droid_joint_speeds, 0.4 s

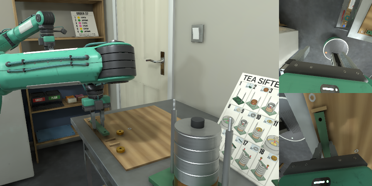R joints 96 32 -108 116 -93 79 -2, 481 -109 29, 0 -7 -100, 100 -7 0, 25. L joints 113 69 -83 129 115 -106 64, 390 309 274, 0 0 -100, 0 -100 0, 110. Torso joints 548. Base. Camera 164 -1005 419, 49 83 -26, 86 -51 -2

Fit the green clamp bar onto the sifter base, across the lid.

[0.13, 0.05, 0.09, 0.04, 0.16, 0.10, -0.04, 1.00, 0.00, 0.00, 0.00, 0.00, 0.00, 0.00, 0.00, 0.00, 0.001, 0.000, 0.000, 0.000]
